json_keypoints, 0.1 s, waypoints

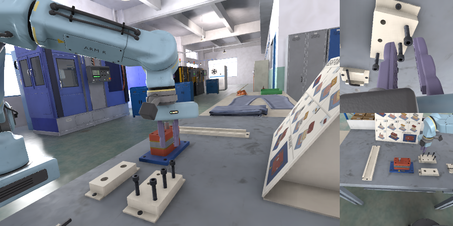R 168 -588 101, -3 -1 -100, 45 -89 -1, 19. Camera -171 -785 237, 87 46 -18, 45 -89 -8
{"arm": {"points": [171.9, -587.0, 220.9, 159.3, -570.8, 101.1, 176.7, -605.7, 100.8]}}

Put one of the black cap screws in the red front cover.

{"arm": {"points": [149.7, -599.6, 204.9, 139.6, -583.2, 84.9, 159.0, -617.0, 85.0]}}
